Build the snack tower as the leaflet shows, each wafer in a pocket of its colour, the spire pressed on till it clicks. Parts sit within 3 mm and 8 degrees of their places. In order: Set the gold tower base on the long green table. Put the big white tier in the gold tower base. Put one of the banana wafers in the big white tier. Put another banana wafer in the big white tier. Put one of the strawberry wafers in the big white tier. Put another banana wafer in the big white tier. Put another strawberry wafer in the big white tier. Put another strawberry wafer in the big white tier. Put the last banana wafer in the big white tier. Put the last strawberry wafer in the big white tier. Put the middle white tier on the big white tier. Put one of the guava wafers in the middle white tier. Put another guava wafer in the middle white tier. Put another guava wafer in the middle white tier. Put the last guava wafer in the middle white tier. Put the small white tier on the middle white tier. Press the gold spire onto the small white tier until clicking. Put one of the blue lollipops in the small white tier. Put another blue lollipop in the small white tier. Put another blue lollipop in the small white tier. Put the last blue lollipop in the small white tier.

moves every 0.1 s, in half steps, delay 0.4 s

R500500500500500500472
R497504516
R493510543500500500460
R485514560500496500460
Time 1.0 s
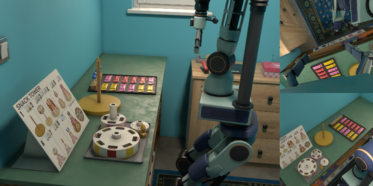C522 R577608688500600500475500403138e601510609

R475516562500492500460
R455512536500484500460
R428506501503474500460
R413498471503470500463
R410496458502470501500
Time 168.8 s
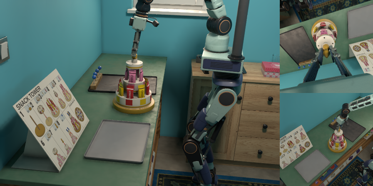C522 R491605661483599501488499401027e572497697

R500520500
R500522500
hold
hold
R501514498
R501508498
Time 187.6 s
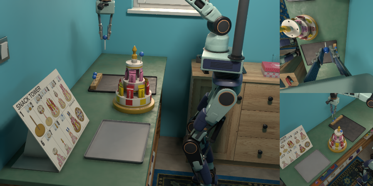C522 R454588682497600505400497497023e542519695

R602526425521518496500
R595544433523516498500
R568556454518512497500
R539560475511508496500
R513540490503506497500
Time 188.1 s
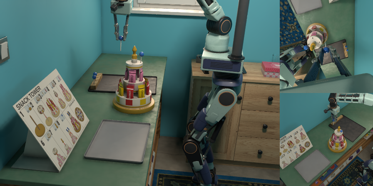C522 R479587658499598520401496516023e559509681

hold
hold
hold
hold
R499502502499500502500
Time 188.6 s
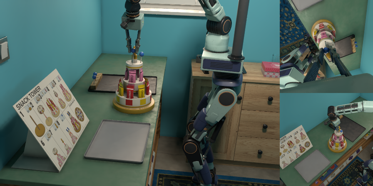C522 R489598651503596529403496523023e561511674

R499506502496500502500
R500506503
R500506500
hold
R500504500
R500506500
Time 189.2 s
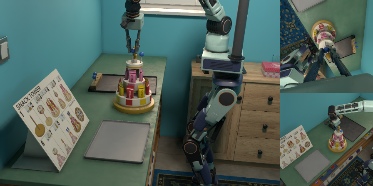C522 R489599652502596527403496523023e562511675

R500506500
R500508500e495500506
R502508501
R500510503
R500510500
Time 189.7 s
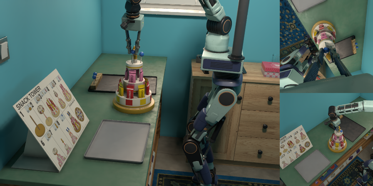C522 R489600652502596527403496523023e562511675

R500510500
R499510502
R499508502
R500506500
hold
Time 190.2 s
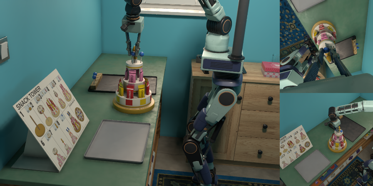C522 R489603652502596527403496523023e561511675

hold
hold
R500500500500500500511
hold
hold
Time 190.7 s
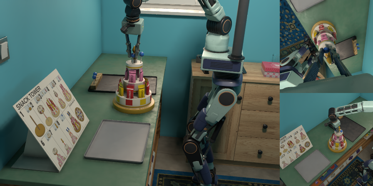C522 R489605652502596527403496523023e560511675

hold
R498484499
R499458494
R487436500500488500506
R466426514498470499500
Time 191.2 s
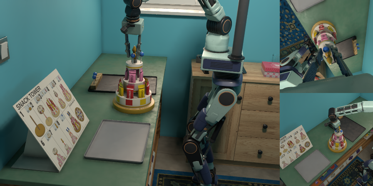C522 R489605652502596527403496523034e560511675

R440434536498452499500
R414456559497436500500
R403484573497428497500
R402504583498422499500
R410522586498418499500
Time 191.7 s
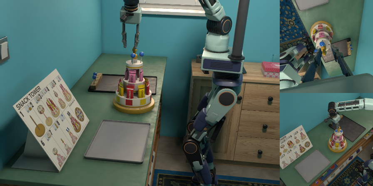C522 R482589655497597526400496502040e560510679

R418536588498416499500
R426552589498418499500
R434562588498420499500
R444570588498422499500
R448580589498426499500
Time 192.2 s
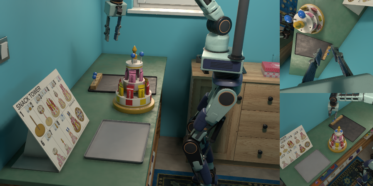C522 R456591677484597516425498433040e551511693

R455586587500430500500
R461588587501434498500
R469588583501438498500
R471596584501442498500
R475598582502444501500
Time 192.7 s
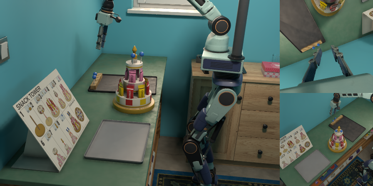C522 R441611702480598501488499401040e539520713

R477596579502448501500
R479588573502452501500
R484578561502456501500
R492552542502468501500
R498524519
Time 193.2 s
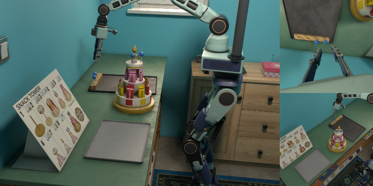C522 R433637725484598492542499409040e528540731

hold
hold
hold
R495526496500500500497
R491552492
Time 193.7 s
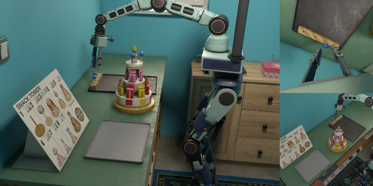C522 R431649734487598489562500421040e524554737

R495558493
R498542499
R500522500502500501500
hold
hold
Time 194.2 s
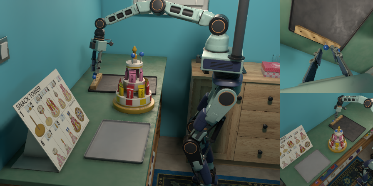C522 R430657733487598489562499421037e522560736

R500498500500500500481
hold
hold
hold
hold
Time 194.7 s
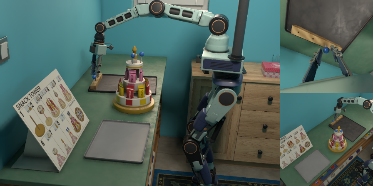C522 R430660733486598490562500421037e522561736

hold
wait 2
R500474500
R503444497
R513418487500494500500
R526406475500488500500
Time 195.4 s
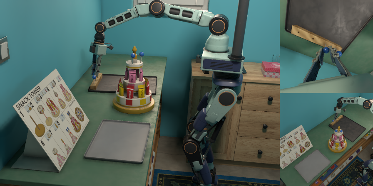C522 R430660733486598489562500421023e522562736

R542402457500484500500
R556406443499482502500
R564414436499480502500e552404499
R568418432498478499500e555416496
R572422427498476499500
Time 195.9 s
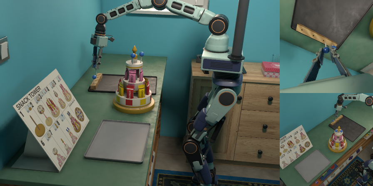C522 R434641729486598489566501425023e528541736

R572428427498476499500
R573432425498478499500
R574434424497478500500
R577436421497476500500
R578438419498476499500
